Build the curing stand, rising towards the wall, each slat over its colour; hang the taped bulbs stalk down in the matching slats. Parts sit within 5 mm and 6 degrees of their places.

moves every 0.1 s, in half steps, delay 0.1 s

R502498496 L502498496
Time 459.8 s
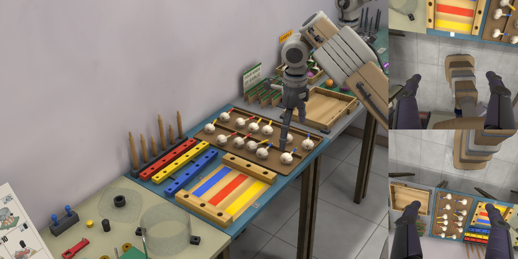C533 R600663569500600500448500415126t500426646i500574647e656586577 L550670503500600500552500586126t500575646i500426647e562593448

R502492496e493502505 L502494496
R502482496e487502516 L502482496e500488504
R501468498e482496520 L502466496e501474503
R501454498e482486517 L502454496e503462504
R502444496e486474509 L502446496e507456504
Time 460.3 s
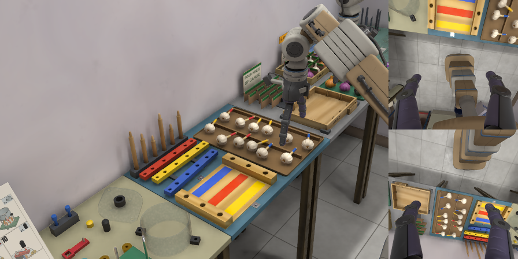C533 R600658569500600500448500415126t500426646i500574647e655585579 L550665503500600500552500586126t500575646i500426647e562589448

R502448496e490466501 L502448496e506458506
R502454496e492462498 L502454496e502462505
R500458496e494460499 L502460496e500464504
R500458496e495460497 L499458497e500462504
R502458496e495460497 L500458496e500462504
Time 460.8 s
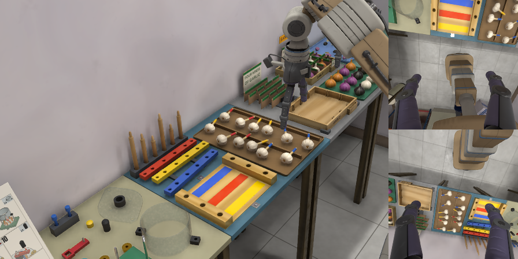C533 R600646569500600500448500415126t500426646i500574647e653576581 L550653503500600500552500586126t500575646i500426647e563577448

R502456496e496460498 L502456496e500462504
R502458496e495460497 L502458496e500464504
R502464496e495464502 L502464496e498466504
R502476496e494472503 L502476496e494474503
hold
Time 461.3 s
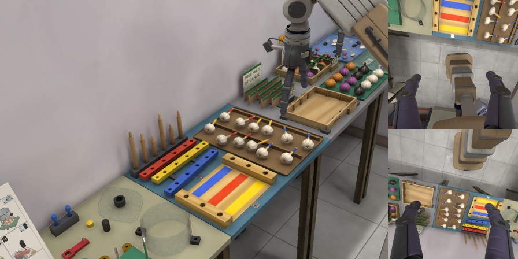C533 R600635569500600500448500415126t500426646i500574647e653565581 L550642503500600500552500586126t500575646i500426647e563567448

hold
L502498496
hold
hold
B500500501
B501499506
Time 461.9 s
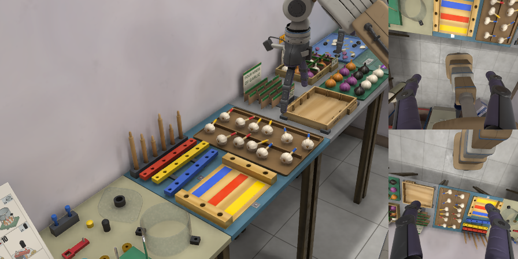C533 R601635569500600500448500415126t500426646i500574647e653563581 L550642503500600500552500586126t500575646i500426647e562565448

R500496496 B504498515
B506497524
B508496533
B509494540
B511493548
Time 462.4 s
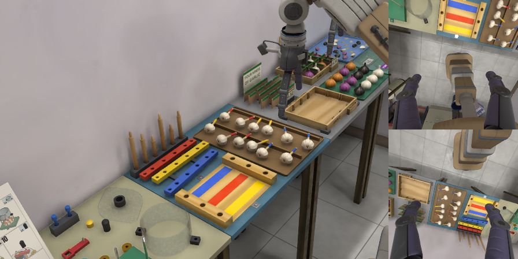C533 R590635568500600500455500411126t500426646i500574647e644563583 L545642497500600500544500590126t500575646i500426647e563565445

B513493555
B515493560
B516492566
B517491573
B518490576
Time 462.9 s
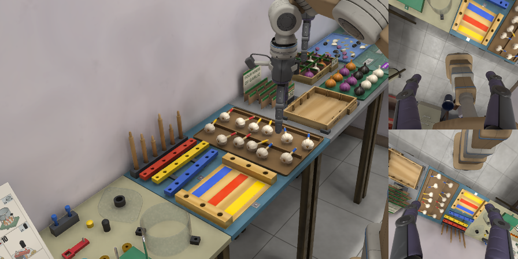C533 R565635560500600500476500403126t500426646i500574647e616563587 L537642481500600500523500597126t500575646i500426647e566565434

B519490578
B520490580
B520490582
B520490582
B520490582
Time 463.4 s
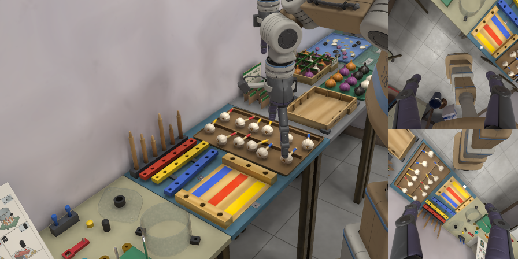C533 R535635541501600500506500400126t500426646i500574647e576563582 L532642458500600500493500600126t500575646i500426647e573565421

B519490581
B518491577
B517491572
B517491568
B515492561
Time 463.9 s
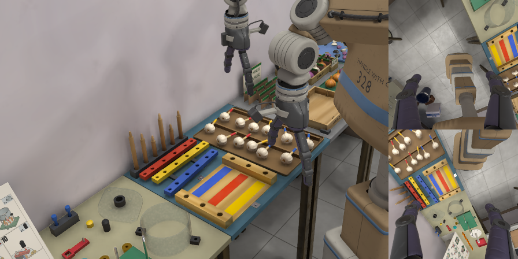C533 R513635515500600500535500406126t500426646i500574647e539563566 L534642434500600500464500593126t500575646i500426647e584565411

B513493556
B512494550
B510495542
B508496534
B506496526
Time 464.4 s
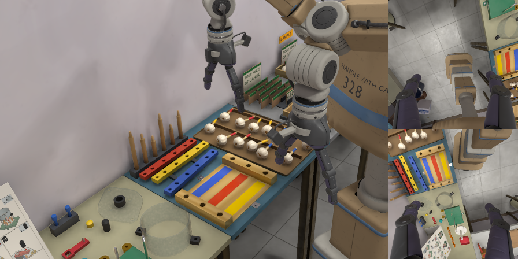C533 R503635495500600500552500415126t500426646i500574647e518563548 L539642419500600500447500585126t500575646i500426647e593565406

B504497517
B502499508
hold
hold
hold
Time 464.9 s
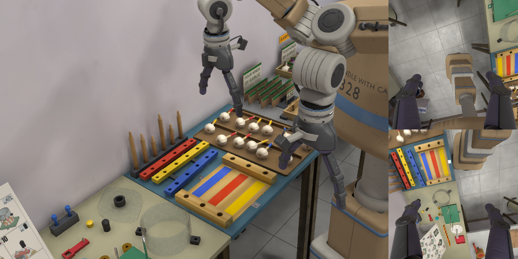C533 R502635490500600500556500417126t500426646i500574647e513563543 L541642417500600500444500583126t500575646i500426647e596565405

hold
R492506511t500502500i500498500e499500506
R480518525499502502500t500512500i500488500e499500518
R464530542498506504500e500500534
R448542558498510508500t500510499i500489499e493508546
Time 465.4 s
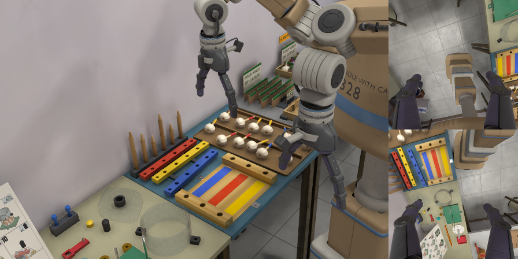C533 R498638494500600500555500416116t500433647i500566647e513563546 L541642416500600500444500583126t500575646i500426647e596565405

R435550570497514510500t500507499i500490499e481526556
R426560578496516512500t500506500i500489500e474542561
R421564583496516512500t500505500i500488500e476548562
R424562582496516512500t500506500i500487500e480548555
R425562580498518512500t500507500i500488500e481556553
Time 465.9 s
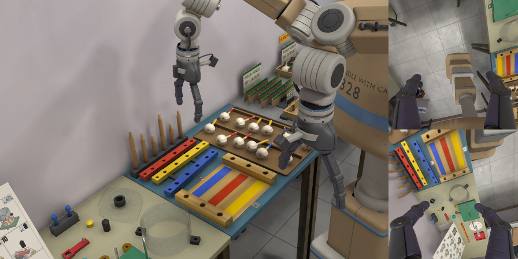C533 R478654514492600497543501410088t500444646i500549647e509571562 L541642417500600500444500583126t500575646i500426647e596565405

R425564580498518512500t500508500i500488500e480566550
R425564580497518514500t500508500i500488500e482574550
R423562579497516514500t500508500i500488500e487576545
R421566583497516514500t500508500i500488500e489578537
R422566581497518514500t500509500i500488500e493574530
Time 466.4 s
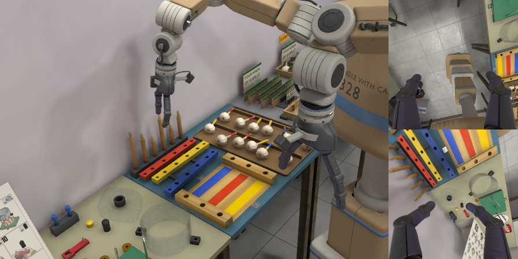C533 R456673536481598496528501404058t500456646i500532647e504589577 L541642417500600500444500583126t500575646i500426647e596565405

R423568579497518514500t500512500i500490500e492568519
R425568580498518512500t500512500i500495500e493564510
R430566576498516512500t500512500i500496500
R433564570498516512500t500512500i500498500
R444556558496512512500t500506499i500488497
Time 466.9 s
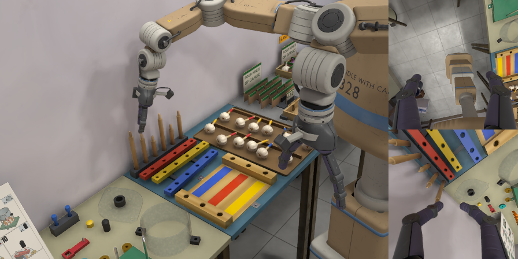C533 R436692558472596497513501401030t500474646i500520647e503606582 L541642417500600500444500583126t500575646i500426647e596565405

R456548544497510510500t500503500i500499500
R471536528t500508498i500490497
R485526515500502504500t500502500i500505501
R494512506
Rt500497501
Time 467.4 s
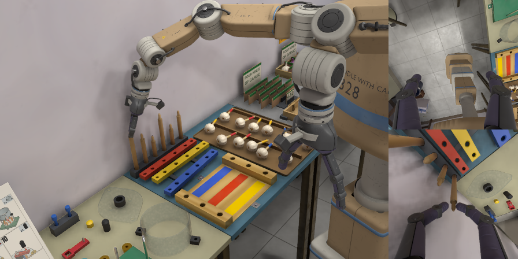C533 R426704567467594498506500400013t500483645i500513645e500614577 L541642417500600500444500583126t500575646i500426647e596565405

R504496497
hold
hold
hold
R505494498
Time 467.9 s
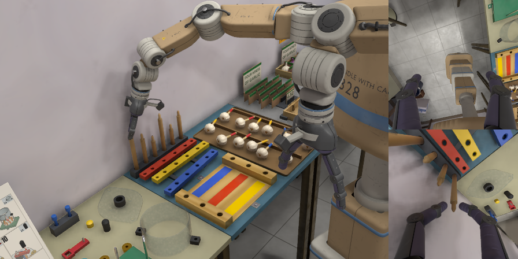C533 R426704567466594498506500400022t500480646i500519646e500614577 L541642417500600500444500583126t500575646i500426647e596565405

R508492498
R508492498
hold
hold
hold
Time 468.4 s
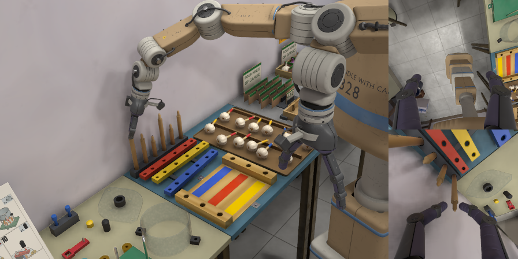C533 R426704567466594498506500400022t500480646i500519646e500614577 L541642417500600500444500583126t500575646i500426647e596565405

hold
hold
hold
hold
R503498499t500502500i500498500
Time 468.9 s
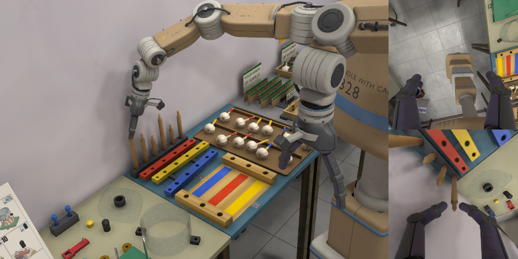C533 R426704567466594498506500400022t500480646i500519646e500614577 L541642417500600500444500583126t500575646i500426647e596565405

R502500501t500504500i500496500
Rt500504500
R504498500t500504500i500496500
Rt500504500i500496500
R505496498t500504500i500496500
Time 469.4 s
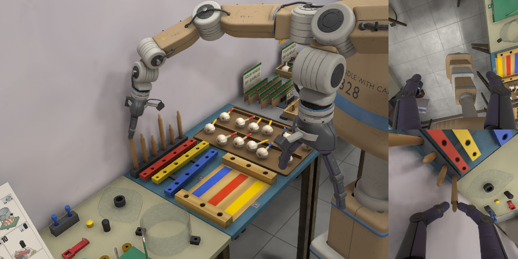C533 R426705567466594498506500400013t500485646i500515646e500615577 L541642417500600500444500583126t500575646i500426647e596565405

Rt500504500i500496500
Rt500504500i500496500
Rt500504500i500495500
Rt500503498i500494497
Rt500508496i500487494
Rt500512494i500481490
Ri500483491
Ri500482492
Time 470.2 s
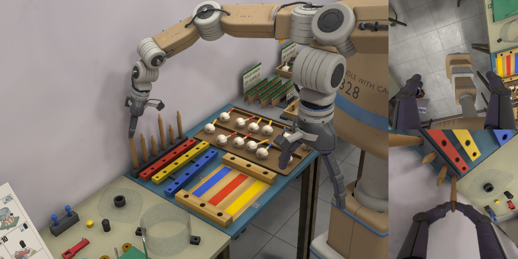C533 R426705567466594498506500400004t500490645i500510646e500615577 L541642417500600500444500583126t500575646i500426647e596565405

R504492500
R504480500
R505464498
R509450496
R517444489
R542450464
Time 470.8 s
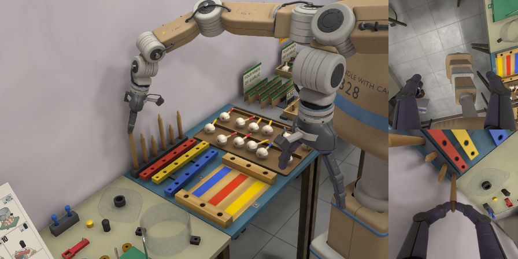C533 R426700567466594498506500400003t500490645i500510646e501611579 L541642417500600500444500583126t500575646i500426647e596565405

R566460440
R584472425e516486525
R593480416e509484512
R597488412
R595496412
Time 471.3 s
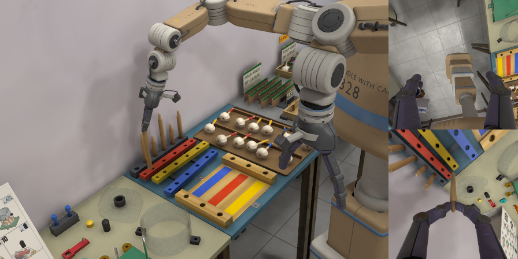C533 R443689551465594498506500400003t500490645i500510646e506606587 L541642417500600500444500583126t500575646i500426647e596565405

R593502416
R586506424
R574512435
R561516446e479492455
R541520465
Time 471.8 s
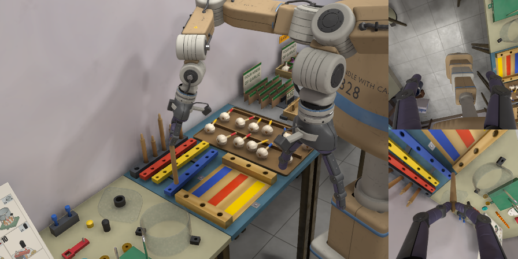C533 R466691530465594498506501400003t500490645i500510646e501605579 L541642416500600500444500583126t500575646i500426647e596565405

R524518481
R513510493498500499500
hold
hold
R504496497
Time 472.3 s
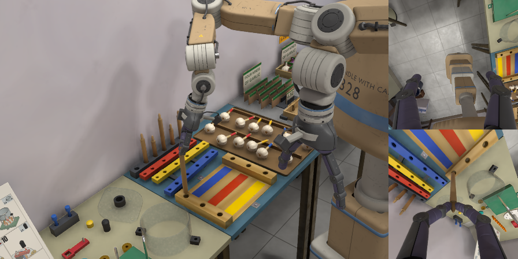C533 R471695525466594498506500400003t500490645i500510646e499605574 L541642417500600500444500583126t500575646i500426647e596565405

hold
R503502499498500499500
R502510501
R502512501
R503514499
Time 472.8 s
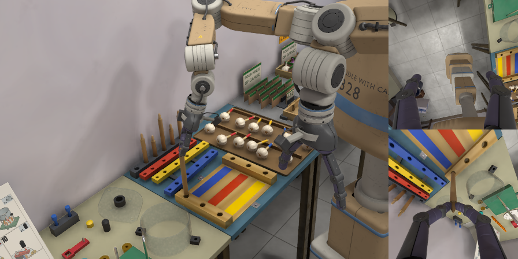C533 R471696525466594497506499400003t500490645i500510646e499606574 L541642416500600500444500583126t500575646i500426647e596565405

R504522500
R504530500
R505530503
R506534506
R503534506
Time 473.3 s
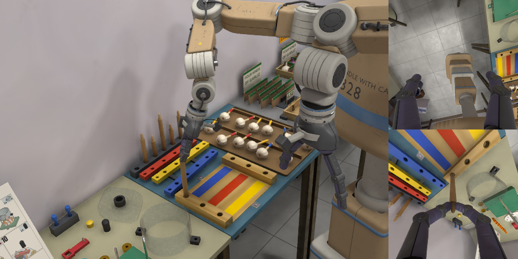C533 R471701524466594496506499400003t500490645i500509646e499609573 L541642416500600500444500583126t500575646i500426647e596565405

R503534506
R504524505501500498500
hold
hold
hold
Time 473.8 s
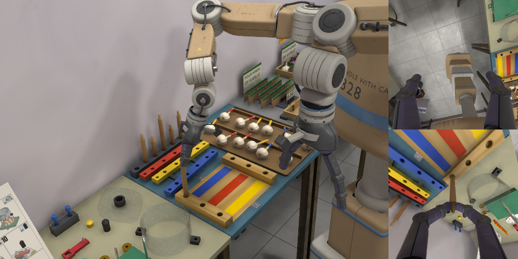C533 R471705524466594496506498400003t500489645i500509645e499611573 L541642416500600500444500583126t500575646i500426647e596565405

R504504502t500509496i500487495
R504492502t500503499i500495499
R503478499t500499500i500501500
R502462501t500497500i500503500
R502444508499498502500t500495500i500504499
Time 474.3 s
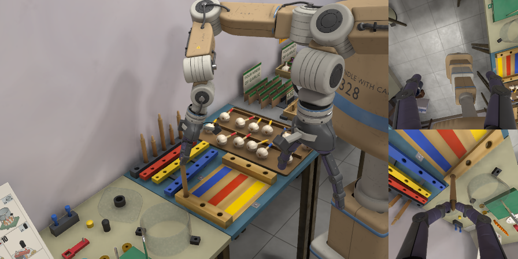C533 R471703525467594497506499400006t500488646i500511646e499610573 L540642417501600500444500583126t500575646i500426647e596565405

R498434524t500493500i500507500
R486438556501494503500
R472446590502490505500i500505501
R467462612501488507500
R467476616500488509500t500499500
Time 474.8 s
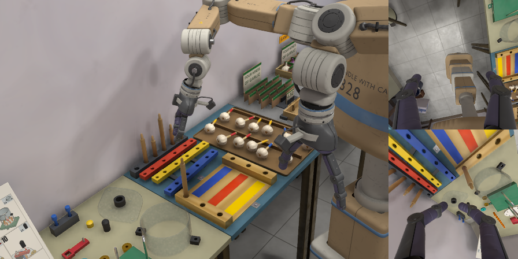C533 R467689536465593495511498401020t500481646i500518646e507607588 L541642416500600500444500583126t500575646i500426647e596565405

R465488620500488509500
R466498618501488507500
R466508618501488507500e562536540
R467518616502490508500
R469530608502490508500
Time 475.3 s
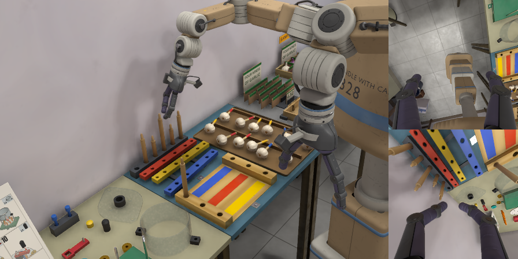C533 R456688572460591488523498403022t500480646i500519646e528617608 L541642416500600500444500583126t500575646i500426647e596565405

R470540602501490507500
R479548577501490507500
R487550550501492507500
R495540527502496505500
R499528511
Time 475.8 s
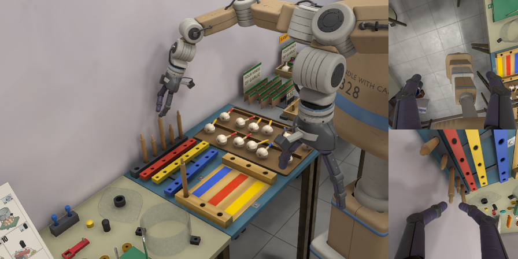C533 R450701593456589485531499405022t500480646i500519646e533620611 L541642417500600500444500583126t500575646i500426647e596565405

R502514501
hold
hold
R505496498
R505498498500498500500t500504500i500495500
R504500497
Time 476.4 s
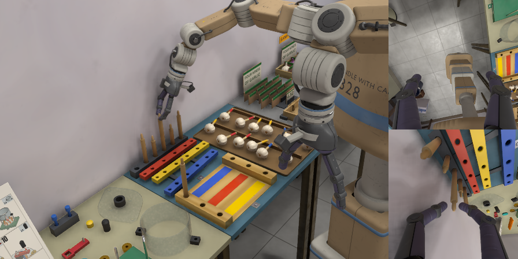C533 R450704594455588485531500405022t500480646i500519646e532619610 L541642417500600500444500583126t500575646i500426647e596565405

R504502497t500504500i500495500
Rt500504500i500495500e493490496
Rt500504500i500495500
Rt500504500i500495500
Rt500504500i500495500
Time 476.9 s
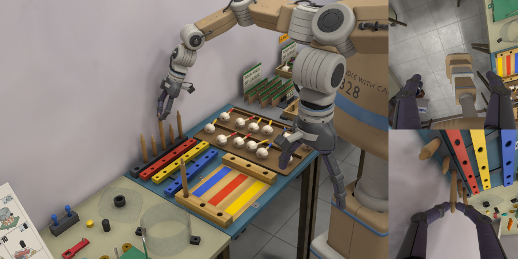C533 R450705593456588485532500405008t500487646i500511647e531618610 L541642417500600500444500583126t500575646i500426647e596565405

Rt500501500i500498499
Rt500505498i500491496
Rt500509495i500485492
Rt500512494i500481491
Ri500482491
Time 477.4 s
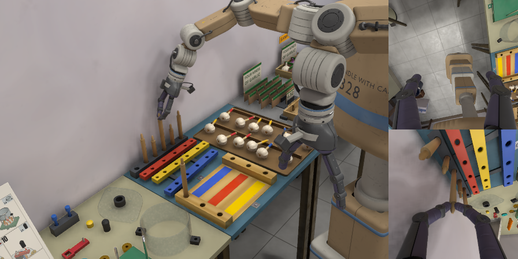C533 R450705593456588485532500405003t500489645i500509646e531618610 L541642417500600500444500583126t500575646i500426647e596565405

Rt500512495
R503494499
R503480499
R505464498
R511452497500498500500
R521444495500494500500
